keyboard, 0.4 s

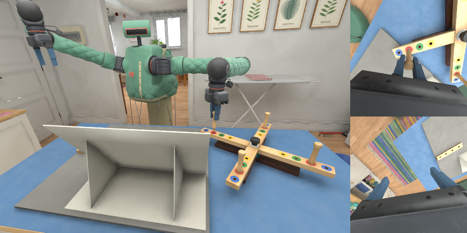R -618 53 805, 0 100 0, 87 0 -49, 110. L 166 303 653, 0 100 0, 36 0 -93, 21. Base. Camera 449, -2 41 91, 100 4 0

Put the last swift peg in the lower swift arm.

L> a1 f1 s2 x21
